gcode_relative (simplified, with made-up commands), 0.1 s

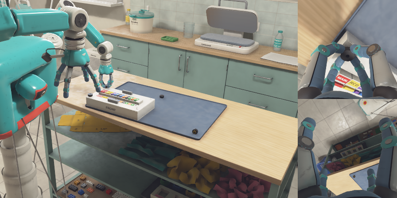R 391 -149 367, 0 0 -100, 0 100 0, 126, tips 0 -73 123, 72 0 123, 0 72 123, -72 0 123. L 198 569 78, 0 1 -100, 35 93 1, 18, tips 0 16 122, 15 0 122, 0 -16 122, -17 0 122. Base. Camera 848 -1023 756, -22 89 -40, 97 26 4

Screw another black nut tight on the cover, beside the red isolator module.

T2 G91 G1 X0.4 Y-0.3 Z-0.1 A-0.1 B0.0 C-12.8 S3.6
